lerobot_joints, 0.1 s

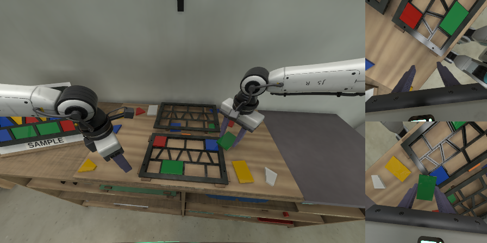R joints 112 39 -121 105 -78 70 -72, 454 -193 84, 1 0 -100, 76 65 0, 54. L joints 118 52 -125 127 -83 69 17, 359 217 83, 0 -1 -100, -78 -63 1, 70. Torso joints 381. Base. Head 0 46. Camera 151 0 501, 70 0 -72, 0 -100 0
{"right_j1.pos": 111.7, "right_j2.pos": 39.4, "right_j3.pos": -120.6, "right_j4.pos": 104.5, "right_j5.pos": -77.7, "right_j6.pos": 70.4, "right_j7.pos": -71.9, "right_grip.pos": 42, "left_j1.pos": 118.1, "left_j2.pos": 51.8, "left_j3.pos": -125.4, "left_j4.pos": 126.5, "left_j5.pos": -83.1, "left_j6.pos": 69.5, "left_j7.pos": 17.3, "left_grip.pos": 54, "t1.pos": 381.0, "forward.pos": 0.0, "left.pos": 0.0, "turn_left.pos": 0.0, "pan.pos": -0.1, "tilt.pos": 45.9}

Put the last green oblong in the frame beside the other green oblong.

{"right_j1.pos": 112.8, "right_j2.pos": 33.7, "right_j3.pos": -120.3, "right_j4.pos": 109.9, "right_j5.pos": -77.0, "right_j6.pos": 68.3, "right_j7.pos": -46.9, "right_grip.pos": 31, "left_j1.pos": 116.9, "left_j2.pos": 62.9, "left_j3.pos": -124.1, "left_j4.pos": 126.2, "left_j5.pos": -86.0, "left_j6.pos": 75.0, "left_j7.pos": 21.4, "left_grip.pos": 54, "t1.pos": 381.7, "forward.pos": 0.0, "left.pos": -0.1, "turn_left.pos": 0.0, "pan.pos": -0.1, "tilt.pos": 45.8}
